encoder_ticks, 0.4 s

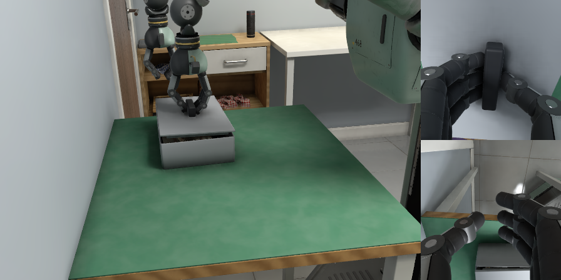R joints 125 37 -138 74 -73 33 -67, 618 -393 113, 1 0 -100, -99 -13 -1, 14, tips 0 -16 145, 23 15 147, 0 15 147, -23 15 147. L joints 122 -14 -123 72 -61 41 0, 548 -104 99, 2 2 -100, 100 5 2, 13, tips 0 17 145, 23 -14 147, 0 -14 146, -23 -14 147. Torso joints 604. Base. Camera 592 906 449, -8 -91 -41, -99 11 -4
3468,2470,477,2887,1221,2419,1281,14,0,-16,145,23,15,147,0,15,147,-23,15,147,3436,1885,645,2862,1358,2510,2049,13,0,17,145,23,-14,147,0,-14,146,-23,-14,147,604,0,0,2048

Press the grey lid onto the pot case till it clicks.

3468,2471,477,2888,1221,2418,1281,14,0,-16,145,23,14,147,0,15,147,-23,15,147,3414,1888,636,2842,1366,2529,2036,0,0,3,139,23,-6,144,0,-7,144,-23,-6,144,604,0,0,2048
